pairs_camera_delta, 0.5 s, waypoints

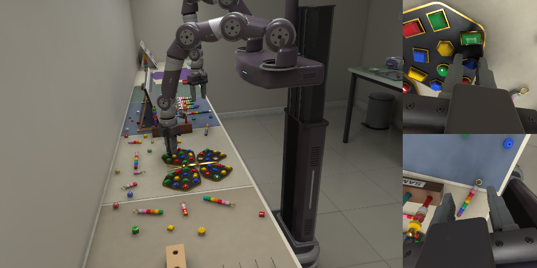R -13 -190 1578, 7 92 40, 83 -27 48, 50. L -128 69 1318, 6 92 39, -67 -25 69, 23. Base. Camera 599, -6 -92 -40

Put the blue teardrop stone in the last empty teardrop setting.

R: position x=+0 y=+0 z=+0 rotation rx=+0.0 ry=+0.0 rz=-0.1 | L: position x=+0 y=+2 z=+0 grip=+15
